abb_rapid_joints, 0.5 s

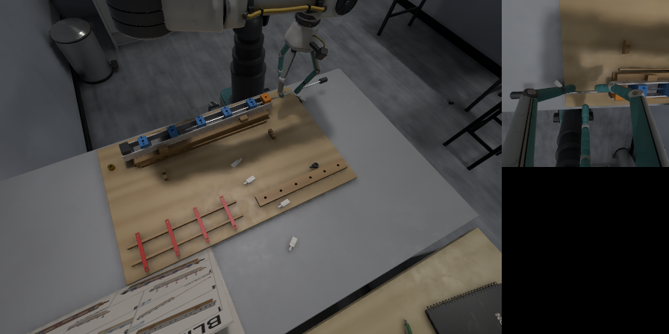R joints 105 33 -97 121 -87 89 26, 386 -59 69, 1 -9 -100, -49 -87 7, 44, tips 0 -29 200, 25 14 200, -24 14 199. Torso joints 249. Base. Camera 850 -419 607, -43 23 -87, 43 90 3
MoveAbsJ [105.2,33.0,-97.5,120.7,-86.9,89.1,26.3], vmax, fine, tool0;
g_MoveTo 44.4;
Set_thumb [0.0,-29.4,199.6];
Set_index [24.9,14.1,199.8];
Set_middle [-23.9,14.2,199.3];
Set_torso [248.6];
Set_base [0.0,0.0,0.0];

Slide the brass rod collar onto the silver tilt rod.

MoveAbsJ [105.2,20.0,-93.7,112.9,-83.8,88.4,12.0], vmax, fine, tool0;
g_MoveTo 51.6;
Set_thumb [0.0,-32.3,199.6];
Set_index [28.0,16.4,199.0];
Set_middle [-27.9,15.7,199.2];
